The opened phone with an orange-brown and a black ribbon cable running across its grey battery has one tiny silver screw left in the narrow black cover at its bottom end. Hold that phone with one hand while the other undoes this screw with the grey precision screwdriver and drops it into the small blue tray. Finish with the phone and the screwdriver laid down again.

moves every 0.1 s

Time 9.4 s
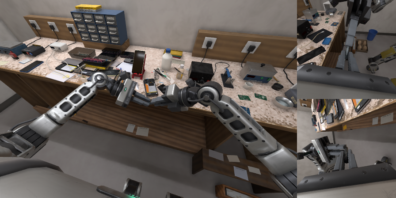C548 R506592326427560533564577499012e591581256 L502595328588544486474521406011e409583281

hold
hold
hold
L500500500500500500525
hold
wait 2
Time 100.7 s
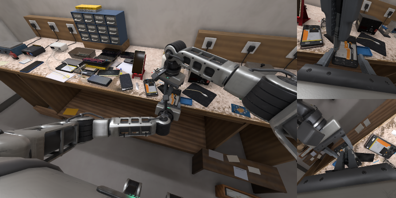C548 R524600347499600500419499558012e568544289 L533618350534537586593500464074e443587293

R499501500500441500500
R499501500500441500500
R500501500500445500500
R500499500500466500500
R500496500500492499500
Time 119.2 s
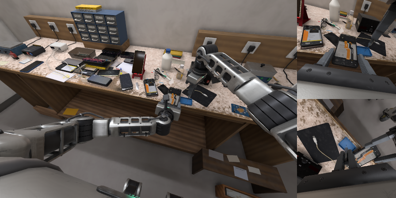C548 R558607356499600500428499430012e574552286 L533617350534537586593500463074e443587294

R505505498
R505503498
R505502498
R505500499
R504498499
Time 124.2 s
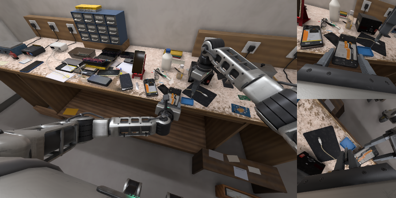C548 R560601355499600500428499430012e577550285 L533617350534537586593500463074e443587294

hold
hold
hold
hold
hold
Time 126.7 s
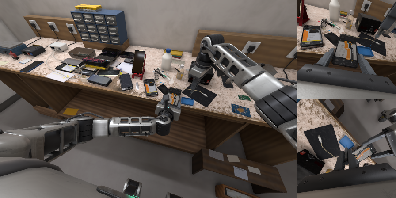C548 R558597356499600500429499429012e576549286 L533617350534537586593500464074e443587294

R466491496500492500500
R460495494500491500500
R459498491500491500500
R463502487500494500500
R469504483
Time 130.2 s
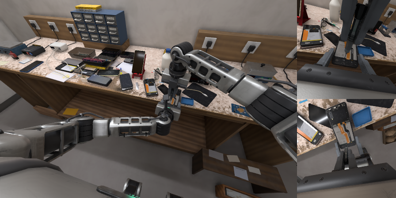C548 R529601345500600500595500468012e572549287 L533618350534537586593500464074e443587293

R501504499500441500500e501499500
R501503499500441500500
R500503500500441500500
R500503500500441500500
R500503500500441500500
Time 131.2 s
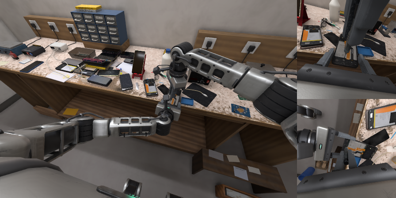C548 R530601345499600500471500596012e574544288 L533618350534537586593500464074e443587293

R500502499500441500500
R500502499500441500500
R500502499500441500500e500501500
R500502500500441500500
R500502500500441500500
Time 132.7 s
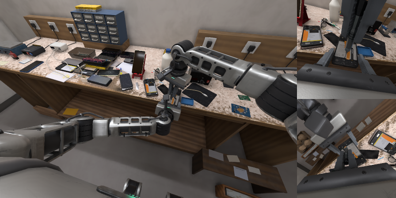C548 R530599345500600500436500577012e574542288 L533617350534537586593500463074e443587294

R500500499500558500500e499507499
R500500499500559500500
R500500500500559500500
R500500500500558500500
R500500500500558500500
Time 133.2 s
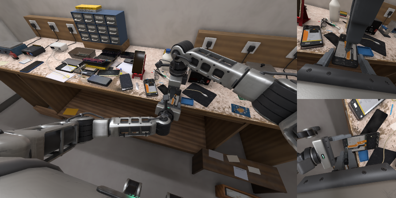C548 R530600345500600500540500592012e574545288 L533618350534537586593500463074e443587293

R500500500500558500500
R500500500500558500500
R500500499500558500500
R499500499500559500500
R500500500500559500500e497508499
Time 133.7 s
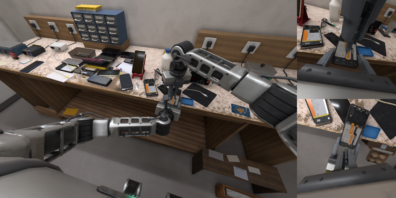C548 R530600345500600500600500507012e573548287 L533618350534537586593500463074e443587293

R500500500499558500500
R500500500499558500500
R500499500500558500500
R499500500500559500500
R500500500500559500500
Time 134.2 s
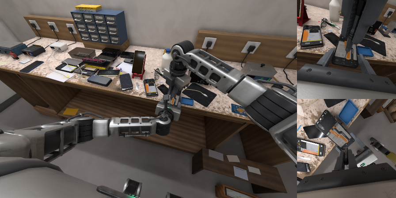C548 R530600345499600500551500414012e572551287 L533617350534537586593500463074e443587294

R500500500500558499500
R500500500499558499500e494508498
R499500500500558500500
R500500500500554500500
R500500500500534500500
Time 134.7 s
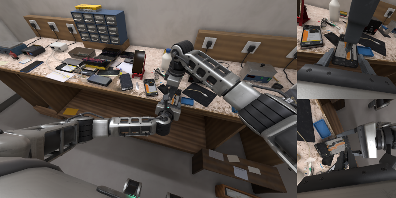C548 R530599345500600500449500414012e569555286 L533617350534537586593500463074e443587294

R500500500500513500500
hold
hold
hold
R500501500
R500503500
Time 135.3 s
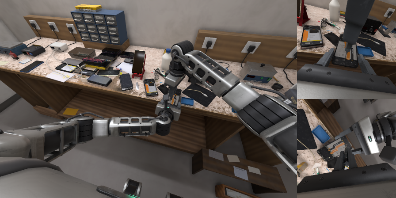C548 R530600345500600500440500420012e569555286 L533617350534537586593500463074e443587294

R500503500
R500503500
R500503500
R500504499
R500504499
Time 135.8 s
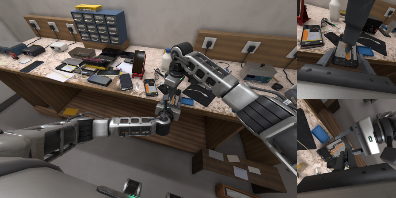C548 R529601345500600500440500420012e569556286 L533618350534538586593500464074e443587293

R500504499
hold
R500504499
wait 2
R500504499500489500500
R500504499500479500500
R500504499499474500500
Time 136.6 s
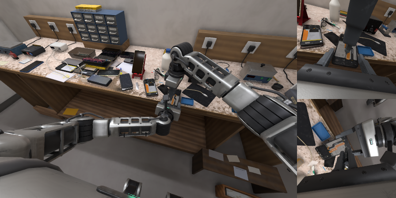C548 R529601345500600500453500412012e570555286 L533618350534537586593500464074e443587293

R500504500499472500500
R500505499500472500500
R500505499500472501500
R501505499500472501500
R500505499500470500500
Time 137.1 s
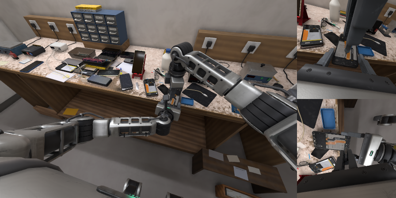C548 R529601345499600500503500400012e571553286 L533618350534537586593500464074e443587293

R500504499500461500500
R500504499500451500500
R501505499500447500500
R501505499500446500500
R500505499500446500500e501499500
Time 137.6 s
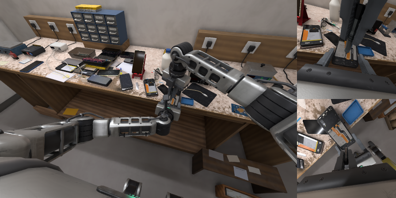C548 R529601345500600500578500438012e572550287 L533618350534537586593500464074e443587293

R500505499500446500500e501500500
R500504499500444500500
R501504499500442500500
R501503500500441501500
R501503499500441500500
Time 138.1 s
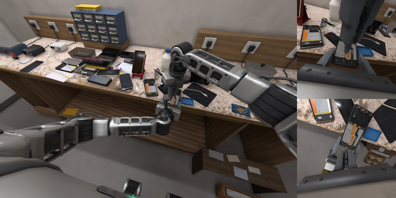C548 R529601345500600500593500537012e573547287 L533617350534537586593500464074e443587294

R501503499500441500500
R500503500500441500500
R500503500500442500500
R500503499500442500500
R501502499500441500500
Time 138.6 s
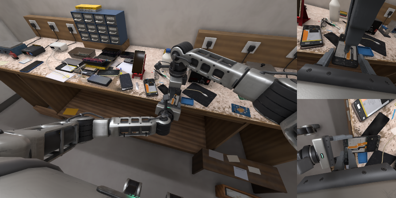C548 R529601345499600500511500599012e574544288 L533617350534537586593500464074e443587294

R501502500500441500500
R500502500500441500500
R500503500500441500500
R500502499500441500500
R500502499500442499500
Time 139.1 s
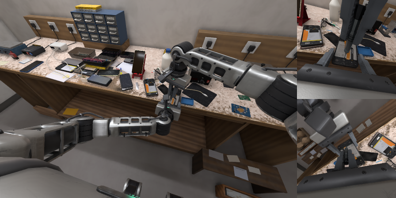C548 R530601345499600500417499555012e574542288 L533617350534537586593500464074e443587294

R500502499500445499500e499501500
R500502500500449500500
R500502500500456500500
R500502499500464500500
R500499499500479500500
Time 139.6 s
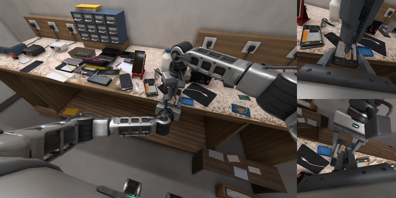C548 R529600345499600500404499472012e574541288 L533617350534537586593500464074e443587294

R501496500500496500500
R501496500500523500500
R500498500500546500500
R500499500499556500500
R500500500499558500500
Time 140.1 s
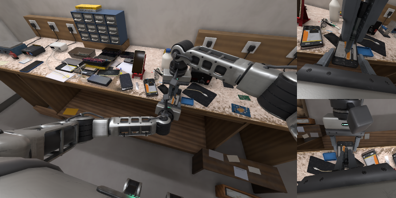C548 R530599345499600500402500522012e574541288 L533617350534537587593500463074e443587294

R500500500500558500500
R500500500500558500500
R500500500500558500500
R500500500500559500500e499506499
R500500499500559500500
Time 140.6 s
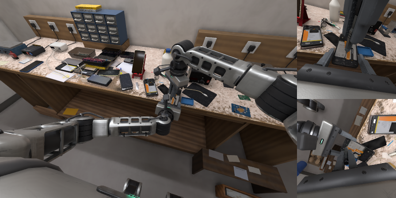C548 R530599345499600500475500597012e574543288 L533617350534537586593500464074e443587294

R500500499500558500500
R500500500500558500500
R500500500499558500500
R500499500499558500500
R500499500500558500500
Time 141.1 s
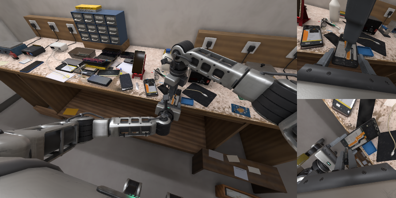C548 R530600345499600500575501567012e574545288 L533618350534537586593500463074e443587293

R500500500500559499500
R500500500500559499500e497508499
R499500499500558500500
R500500499500558500500
R500500500500559500500
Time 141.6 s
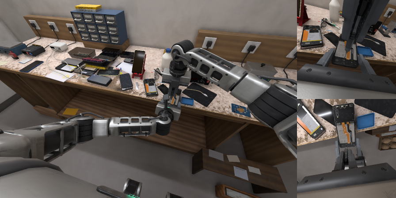C548 R530599345500600500593500464012e573548287 L533617350534537586593500463074e443587294

R499500500499559500500
R500500501499558500500
R500500500500558500500
R500500500500558500500
R500500500500558500500
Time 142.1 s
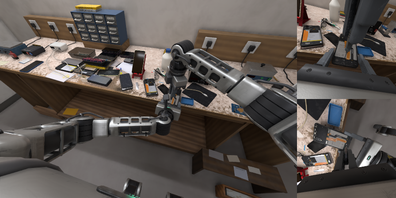C548 R530599345499600500510500401012e571551287 L533617350534537586593500463074e443587294

R500500500500558500500e494509499
R499500500500555500500
R500500500499534500500
R500500500500512500500
hold
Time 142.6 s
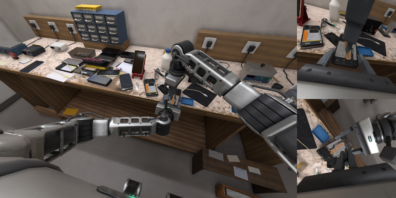C548 R529600345499600500440499420012e570555286 L533617350534537586593500463074e443587294

hold
hold
R501502500
R501503500
R500503500
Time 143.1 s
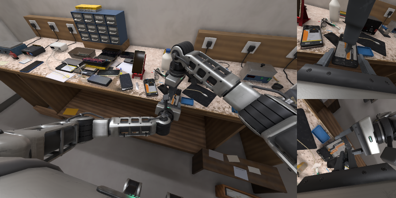C548 R530600345499600500440500420012e570555286 L533617350534537586593500463074e443587294

R500502500
R499503500
R500504499
R500505499
R500505499
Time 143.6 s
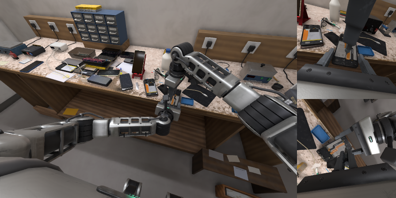C548 R530601345499600500440500420012e570555286 L533618350534538586593500464074e443587293

R500505499
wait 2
R500502499
R500500499499501500500
R500499499
R499499499
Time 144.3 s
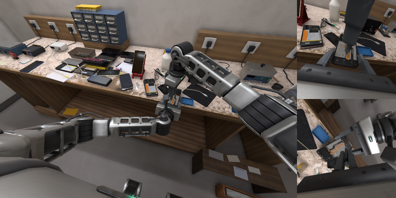C548 R530600345500600500440500420012e570555286 L533617350534537586593500463074e443587294

hold
hold
R500502500
R500503499
hold
hold
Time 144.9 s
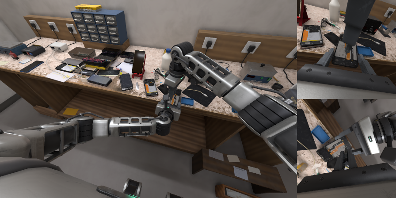C548 R529601345500600500440500420012e570555286 L533618350534537586593500463074e443587293

hold
R500503500
R500504499500499500500
R500504499500495500500
R500505499500490500500
R500505499500484500500
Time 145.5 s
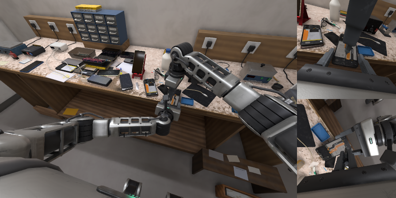C548 R529601345500600500448500414012e570555286 L533618350534538586593500464074e443587293

R500505499500479500500
R501504499499475500500
R501504499499473500500
R500504499500472500500
R500505499500471500500
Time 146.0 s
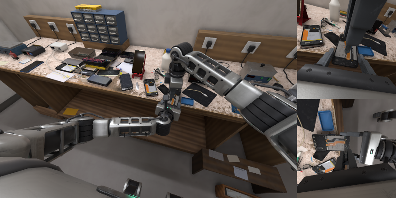C548 R529601345500600500494500400012e571553286 L533618350534537586593500464074e443587293

R500505499500471500500
R501505499500474500500
R501505499500484500500
R501505499499494500500
R500505499
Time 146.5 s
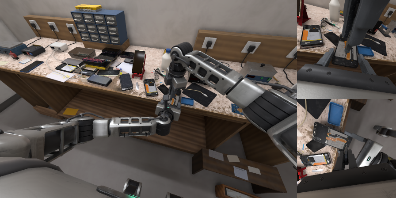C548 R529601345500600500524500403012e571552286 L533618350534537586593500464074e443587293

hold
hold
R501505499500493500500
R501505499500485500500
R501505499500479500500
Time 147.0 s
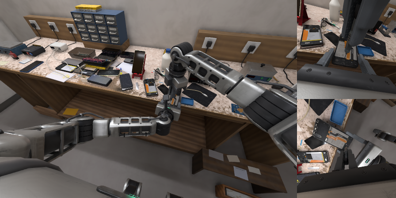C548 R529601345500600500538500407012e572551287 L533618350534537586593500464074e443587293

R501505499500474500500
R501505499500469500500
R500505499500466500500
R500505499499465500500
R501505499499464500500
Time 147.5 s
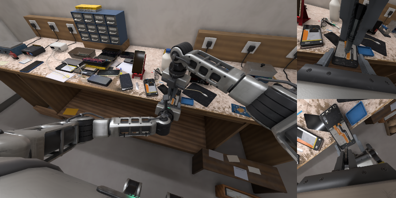C548 R529601345500600500583500445012e572549287 L533618350534537586593500464074e443587293

R501505499500460500500
R501505499500456500500
R501505499500454500500
R501505499500456500500
R501505499500472500500
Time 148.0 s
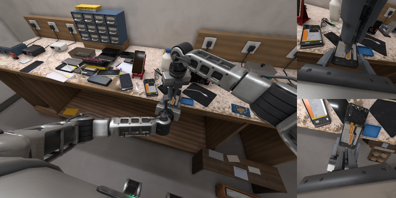C548 R530601345500600500598500519012e573547287 L533618350534537586593500464074e443587293

hold
R500505499500498500500
hold
hold
R500504499499480500500e499503499
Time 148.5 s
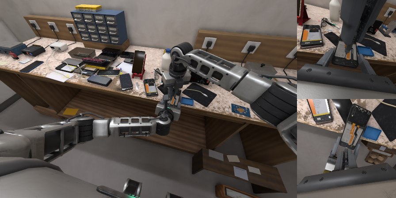C548 R530601345500600500597500526012e574547287 L533618350534537586593500464074e443587293

R501504499499460500500e500502499
R500504499500450500500
R500503500500446501500
R500503500500444500500
R501503500500444500500
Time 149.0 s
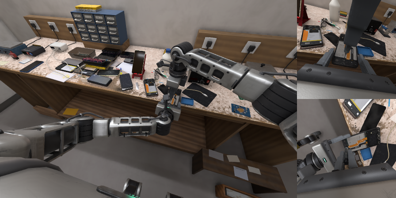C548 R530601345500600500534500594012e574545288 L533617350534537586593500464074e443587294

R501503499500444500500
R501502500500444500500
R500502500500443500500
R500502500500443500500
R500502499500444500500
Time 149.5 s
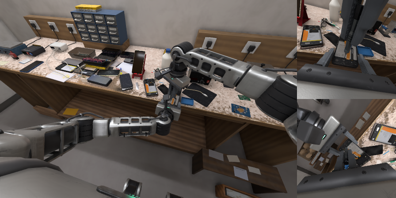C548 R530601345499600500435499576012e574543288 L533617350534537586593500464074e443587294

R500502499500444500500
R500502500500444499500
R500502500500444499500
R501502500500444500500
R501501499500449500500
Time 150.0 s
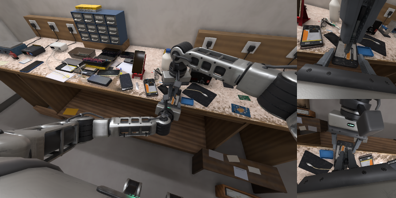C548 R529601345499600500401499484012e574541289 L533618350534537586593500464074e443587294

R501498500500468500500
R500496500500492500500
R500496500500522500500
R500498500500546499500e499505499
R501499500500556500500
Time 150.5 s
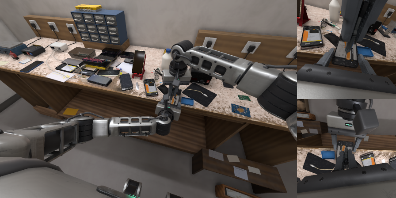C548 R529600345500600500401500511012e574541289 L533617350534537587593500463074e443587294

R500500500500558500500
R500499500500558500500
R500500500500558500500
R500500500500559500500
R500500500500559500500
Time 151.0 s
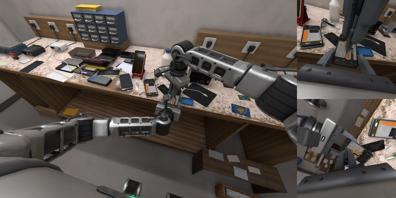C548 R530599345500600500465500594012e574543288 L533617350534537586593500463074e443587294

R500500499500558500500
R500500499500558500500
R500500500500558500500
R500500500500558500500
R500500500500559500500
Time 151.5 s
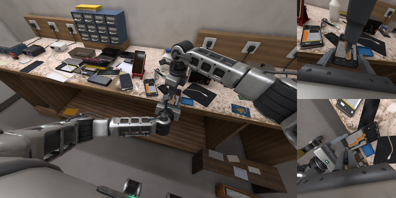C548 R530600345500600500567500574012e574544288 L533617350534537586593500463074e443587293

R500500500500559500500
R499499500500558500500e498507499
R499499499500558500500
R500500500500558500500
R500500500500559500500
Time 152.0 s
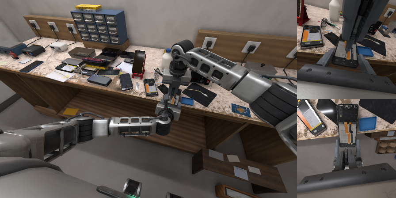C548 R530599345500600500597500474012e573547287 L533617350534537586593500463074e443587294

R500500500499559500500
R500500500499558500500
R500500500500558500500
R500500500500558500500
R500500500500558500500e496509498
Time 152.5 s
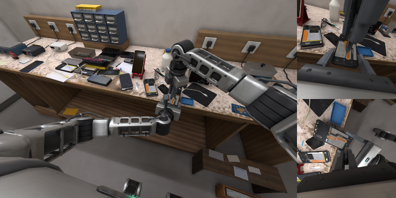C548 R530599345499600500521500402012e572550287 L533617350534537586593500463074e443587294

R500500500500559500500
R500500500500559499500
R500500500499554500500
R500500500499534500500
R500500500500512500500
